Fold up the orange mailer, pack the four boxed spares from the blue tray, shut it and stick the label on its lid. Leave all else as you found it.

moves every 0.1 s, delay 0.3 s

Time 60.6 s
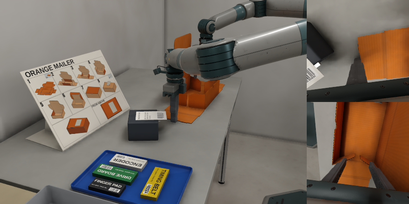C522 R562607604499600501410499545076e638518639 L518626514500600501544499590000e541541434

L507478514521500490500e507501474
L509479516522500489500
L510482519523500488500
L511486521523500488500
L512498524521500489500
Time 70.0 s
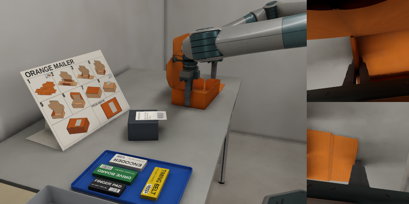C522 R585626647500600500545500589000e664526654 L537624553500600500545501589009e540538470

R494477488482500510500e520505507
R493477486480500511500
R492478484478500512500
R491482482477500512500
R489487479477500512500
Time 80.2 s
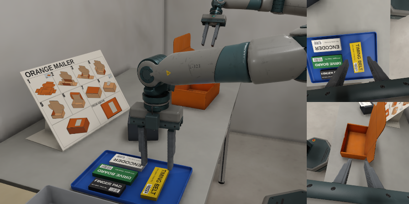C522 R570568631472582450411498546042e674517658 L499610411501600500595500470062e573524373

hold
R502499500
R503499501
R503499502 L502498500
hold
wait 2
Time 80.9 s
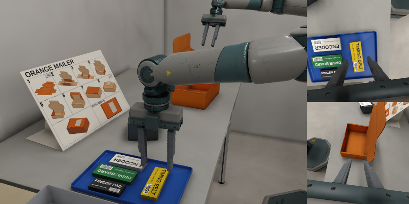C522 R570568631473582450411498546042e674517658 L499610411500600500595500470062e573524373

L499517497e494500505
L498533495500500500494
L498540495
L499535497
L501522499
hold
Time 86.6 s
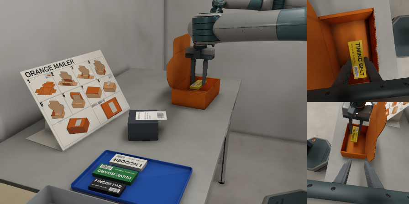C522 R571568632472582449411498546042e675517658 L552607575500600499589499455042e545529491

hold
L501505499
hold
hold
hold
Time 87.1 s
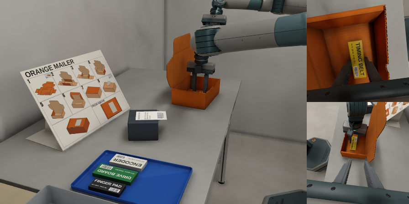C522 R571568631472582449411498546042e675517658 L554623579500600500589500455043e548539496

L501505498500500500514
L501505498500500500513
hold
hold
L500485497
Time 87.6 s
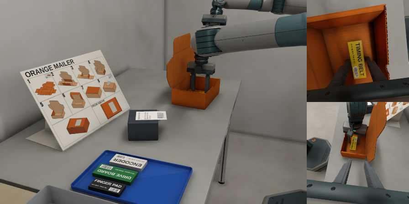C522 R571568632472582449411498546042e675517658 L555625579500600499589499454056e548540496

L498464495
L495444491
L492434484e488461483
L487440471
L480452458
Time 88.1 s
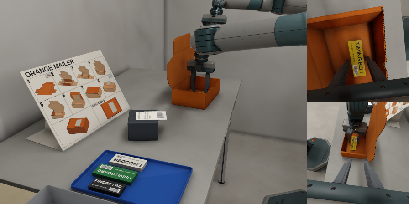C522 R571568632472582449411498546042e675517658 L554621579500600500589500454055e548538496

L473468446
L469482438
L467491434e487495439
Re497501499 L467496434e490497438
L467498434e493496439
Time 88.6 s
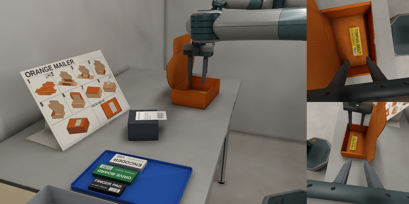C522 R571568632472582449411498546042e675517658 L547599565500600500589500454055e541525482

L467500433
L466499433
L466499433
L467500433500499500503
L467500434e507498445
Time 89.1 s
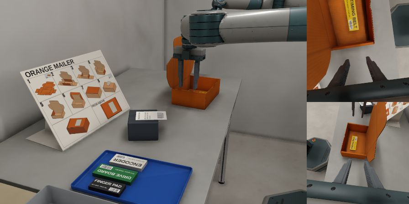C522 R571568632472582449411498546042e675517658 L533598538500600500589500454055e537523456

L467500434500498500505
L467500434499498500500
L467500434499498500505
L468500434499498500500
L467500434500498500505e515499457
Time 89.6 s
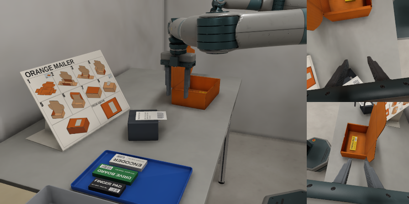C522 R571568631472582449411498546042e675517658 L519598512500600501590500456063e540523431

L467500434500498500500e515498461
L467500434500498500505e515498465
L467500434e514498469
L467500434499498501505
L467501435499498501500
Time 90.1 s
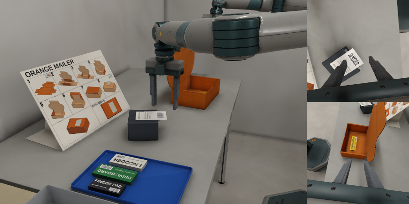C522 R571568631472582449411498546042e675517658 L507598487500600500591500458073e546523412

L467502435499498501505
L468504435500498501500
L468506435500498501505
L468509435500498501500
L468511435499498500505e501503498
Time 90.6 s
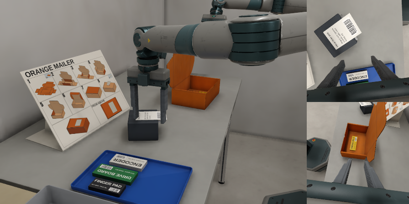C522 R571568631472582450411498546042e675517658 L492599458501600500592500460088e552522399

L468513435499498500500e498503503
L468513436499498501505
L468514437500498501500
L469514439500498501510
L471513442499498501500
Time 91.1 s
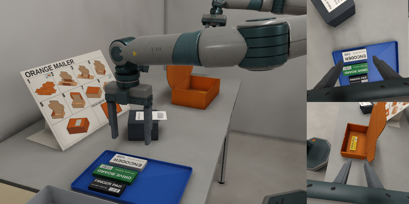C522 R571568631472582450411498546042e675517658 L479604432501600500593499463104e554524395

L474511449
L483507465499499501500
hold
L498500495
hold
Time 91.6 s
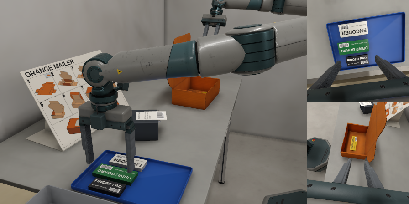C522 R571568631472582450411498546042e675517658 L466609408501600501594499465113e551528401

hold
L501502501
L501517500
L501533500500500501493
L502539500
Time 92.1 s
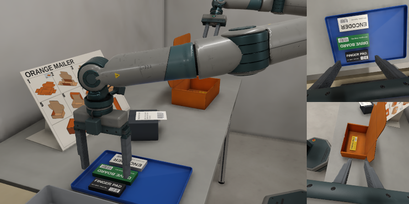C522 R571568631472582450411498546042e675517658 L465610405500600500594500465113e549529405

L502534501
L502520501500500500500
L502509501
hold
hold
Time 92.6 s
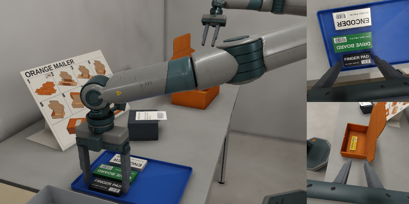C522 R571568631473582450411498546042e675517658 L465621405500600500594500465106e548535408

hold
L502498500500500500460
L502498500500500500460
L502498501500500500460
L502498501500500501490
L502498501500500501490
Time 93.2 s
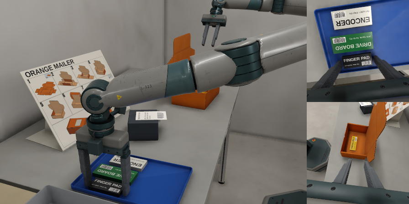C522 R571568631472582450411498546042e675517658 L465624405500600500594500465102e548537410

L502498500500500500490
hold
hold
hold
hold
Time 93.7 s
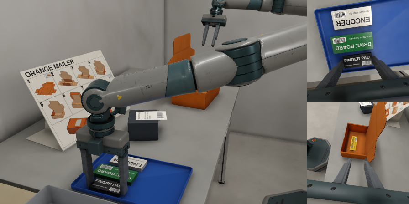C522 R571568631473582450411498546042e675517658 L465624405500600500594500465093e548537409

hold
hold
hold
hold
L503497501
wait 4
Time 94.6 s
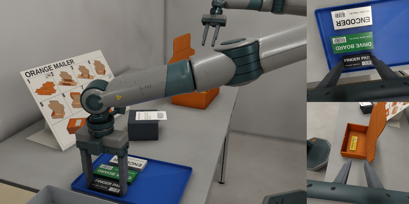C522 R571568631473582450411498546042e675517658 L465624405500600500594500465093e548537410

L505477506e504484488
L509458514500498501500
L518450529500494501500
L527456544500489500500
L532467555500486499500
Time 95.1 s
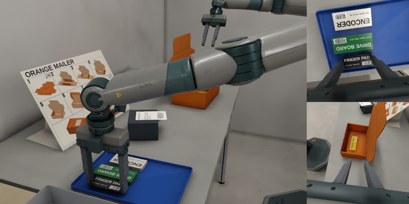C522 R571568631473582450411498546042e675517658 L465621406500600500594500465093e548536409

L533475561500485499500
L534479563501484499500e502490495
L535481564501484499500e499489500
L535481564501485499500e498491504
L536482565501485499500
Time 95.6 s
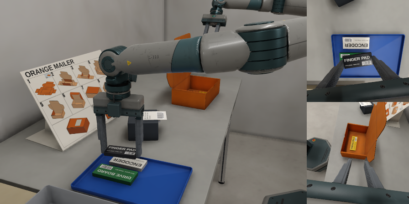C522 R571568631472582450411498546042e675517658 L474607422499600499598501478093e554526395

L535485566501485499500
L535489566500484499500
L535493566500484499500
L535495566500484500500e485498526
L536497566501485500500
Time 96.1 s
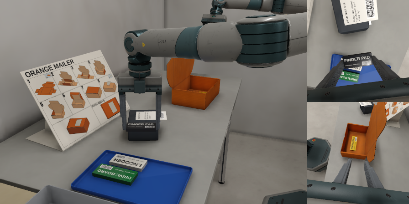C522 R571568631473582450411498546042e675517658 L488599450500600500600500502093e554523395

L536498565501485500500
L536497565501485500500
L535498565500484499500
L535498565500484499500e482501545
L535498565500485500500e483499547
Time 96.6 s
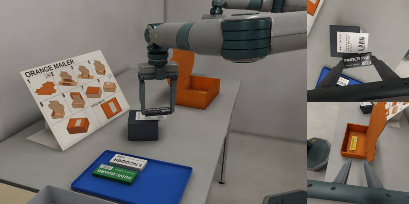C522 R571568631472582450411498546042e675517658 L502598477499600500597501524093e549522404

L535498565500485500500
L536498565501485500500
L535498564501484500500
L535499564501484500500
L535499565501484500500e491500561
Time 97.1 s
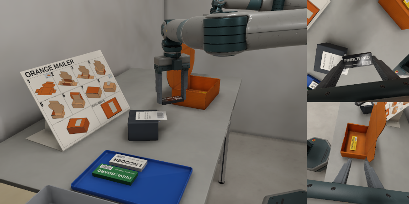C522 R571568631473582450411498546042e675517658 L516598504500600499589501545093e542522421

L535499565500484500500e494501562
L535499565500483500500e497502563
L536499564500483500500e500504566
L535501564501483500500e503505566
L535501564501483501500e506503564
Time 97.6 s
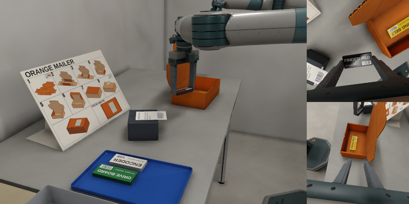C522 R571568631472582450411498546042e675518658 L529598531500600499577500564093e538523444

L534500564501483501500
L535501564501483501500
L534510562501484500500
L531522557501486500500
L525539546501490500500e519525549
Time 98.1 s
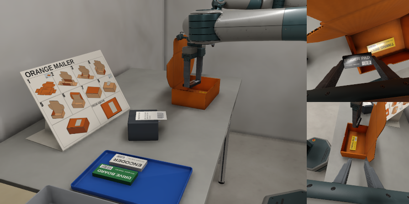C522 R571568632472582449411498546042e675517658 L543598557500600499559501581093e539524470

L519551533e517530536
L512554520
L506548510
L503531503
L501516500
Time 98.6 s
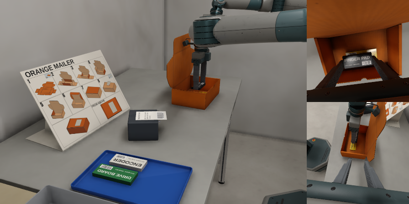C522 R571568632472582449411498546042e675517658 L554611578500600499545501589093e546531493

hold
hold
hold
hold
L500500498500500500514
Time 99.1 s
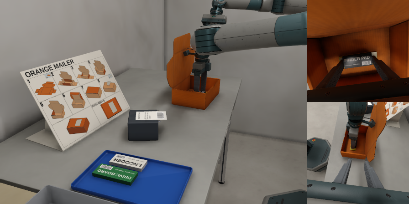C522 R571568631472582449411498546042e675517658 L555621580500600500545500589093e548538496

L500500498500500500513
hold
hold
L500486497
L498465495
L495446489
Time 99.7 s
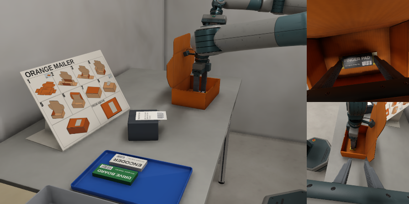C522 R571568632472582449411498546042e675517658 L555622580500600500545500589106e548539496

L490439480e488464482
L485445467
L477459454
L472475444
L469487438
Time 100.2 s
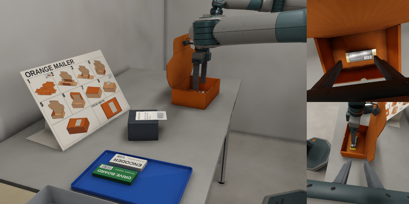C522 R571568632472582449411498546042e675517658 L553606576500600500545500589106e545531492

L468494436e488497441
L468498435e491498441
L468499435e494498439
L467500435e497499440
L467499435e500499441
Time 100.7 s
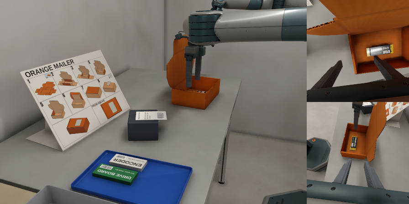C522 R571568631472582449411498546042e675517658 L541597553500600501545499589106e539525470

L466499435e502497445
L467500435499499500497
L466500435
L466499436499498500496
L466499436
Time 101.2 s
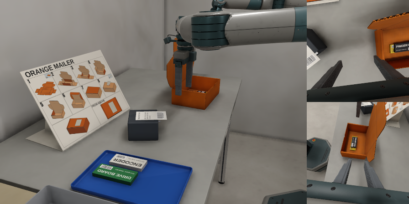C522 R571568631472582449411498546042e675517658 L529597530500600501546499589106e538523445

L467500436500498500497
L466500437500498500500e512498459
L466500437500498500496
L466500437
L466500436499498501497
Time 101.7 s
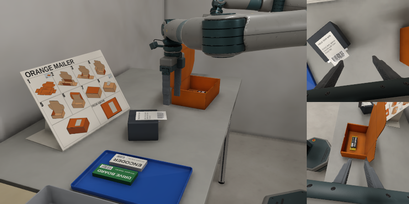C522 R571568631472582449411498546042e675517658 L514598501500600500544500590096e542523423

L466500436
L466500436499498501496
L467501437500498500500e510498479
L467503437500498500497
L467505437500498500500
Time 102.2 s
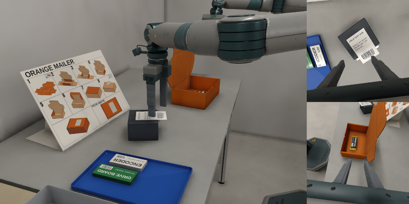C522 R571568631472582450411498546042e675517658 L499598476500600500541500591085e548523407

L466508437500498501497
L467511438
L467515438499498501496
L468517439
L468519440499498501494e496507508
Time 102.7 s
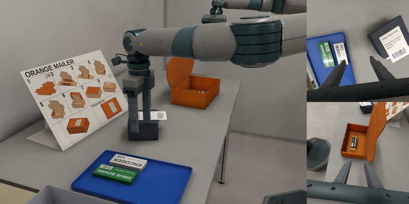C522 R571568631472582450411498546042e675517658 L487600453501600501539499592079e552523398

L467519441
L473515450
L484509468499499501500
hold
hold
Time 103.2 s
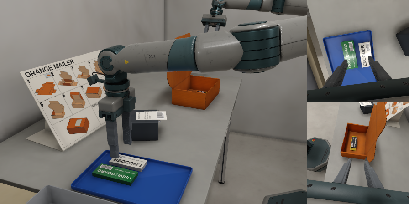C522 R571568631472582450411498546042e675517658 L472608425501600501537499593069e552526399

hold
hold
hold
hold
L500499500
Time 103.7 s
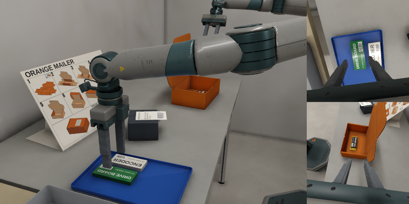C522 R571568631472582450411498546042e675517658 L469610419500600500536500593069e551528401

hold
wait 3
L502516501
L503533502500500500492
L503541502
L502535502
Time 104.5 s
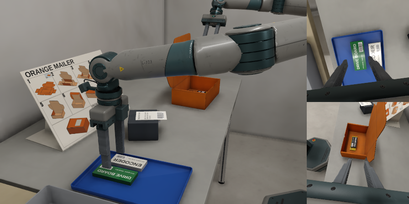C522 R571568631473582450411498546042e675517658 L468610419500600500536500593069e551528401

L501521501
L502509501
hold
hold
L501499500
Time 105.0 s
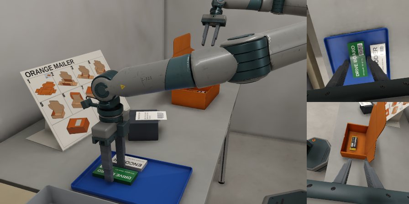C522 R571568631473582450411498546042e675517658 L469622420501600500536500593061e550534404

L501499500500500500460
L501499500500500500460
L502498500500500500460
L502498500500500500490
L502498500500500500490
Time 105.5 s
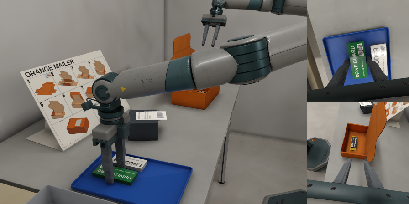C522 R571568631472582450411498546042e675517658 L469624420500600500536500593051e550535404

L501498500500500500490
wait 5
L505477506
L508458513500501501500e502477489
L516448526500507501500e506473483
L524452539500513500500
L530462550500518499500
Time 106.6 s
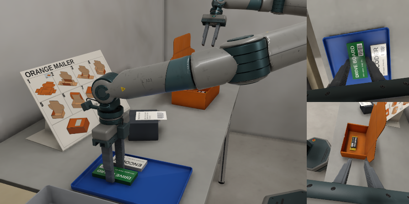C522 R571568631473582450411498546042e675517658 L469624420500600500536500593051e550534404

L533469556500519499500
L534474558500519499500
L535477560501519499500
L536481561501519499500e493492511
L537486563501520499500
